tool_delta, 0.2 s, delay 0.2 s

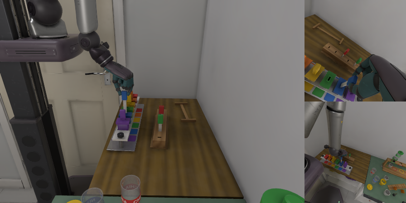R -111 299 733, 0 100 4, 100 0 -6, 8, tips 15 30 124, 15 62 125, 6 45 62, -10 42 56, -22 41 51. Camera 493, 0 42 91, 100 -1 0

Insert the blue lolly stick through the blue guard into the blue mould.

R497501555500500500492t501515495i502486495m500500500r500500500l500500500
